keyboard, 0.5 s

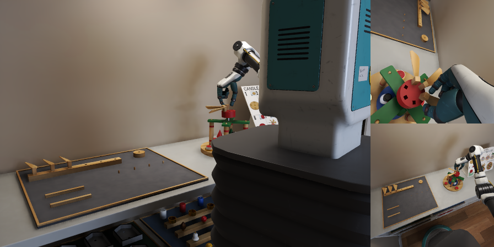R 184 176 1301, 5 100 4, -99 6 -8, 11, tips 15 28 124, 15 65 125, 7 43 74, -10 40 66, -21 39 60. Base. Camera 1205, 0 20 98, 100 0 0

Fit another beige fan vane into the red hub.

> a6 r22 s3 e1 z2 thumb 1 -1 0 index 0 2 0
